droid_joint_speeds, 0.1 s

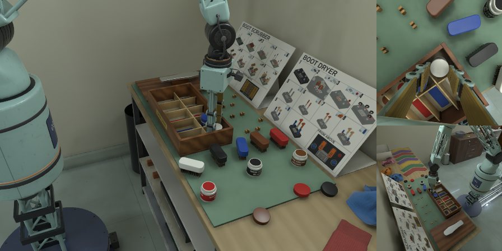R joints 15 47 116 0 17 30, 692 -180 880, 0 0 -100, -71 -70 0, 48. Torso joints 222. Base. Camera 229 -1028 1525, 32 76 -56, 92 -39 0

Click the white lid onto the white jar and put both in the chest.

[0.00, 0.01, 0.01, 0.00, -0.02, 0.00, 0.67, 0.000, 0.000, 0.000, 0.00]
